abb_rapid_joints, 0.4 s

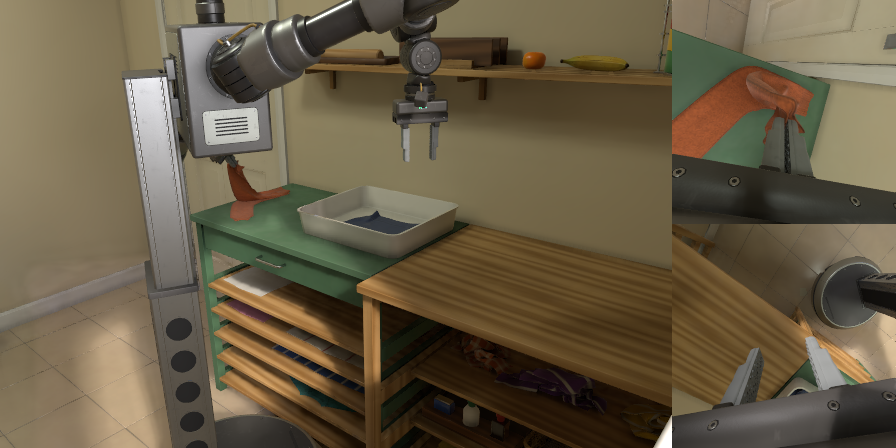R joints 121 43 -117 127 -73 15 93, 432 -290 407, 0 0 -100, -98 22 0, 48. L joints -25 26 76 94 -62 -43 -51, 188 780 182, 44 49 -75, 68 36 64, 2. Torso joints 924. Base. Camera -150 -1420 704, 30 89 -34, 94 -33 -4
T_ROB_R: MoveAbsJ [121.0,43.0,-116.9,127.1,-72.8,14.6,93.5], vmax, fine, tool0;
T_ROB_R: g_MoveTo 48.4;
T_ROB_L: MoveAbsJ [-25.0,25.6,76.2,93.8,-61.8,-42.9,-51.5], vmax, fine, tool0;
T_ROB_L: g_MoveTo 2.4;
Set_torso [923.7];
Set_base [0.0,0.0,0.0];

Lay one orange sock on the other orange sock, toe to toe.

T_ROB_L: MoveAbsJ [-23.6,21.5,74.8,96.9,-61.9,-48.6,-45.0], vmax, fine, tool0;
T_ROB_L: g_MoveTo 0.0;
